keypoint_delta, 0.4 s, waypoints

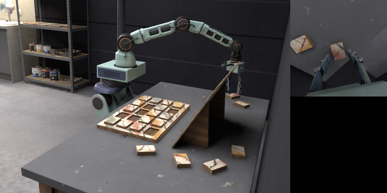R 595 540 1749, 11 99 6, -51 0 86, 67. Base. Camera 599, 1 33 94, 100 -4 0

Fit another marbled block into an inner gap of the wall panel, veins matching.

R497528499502499501502500501 B500500500
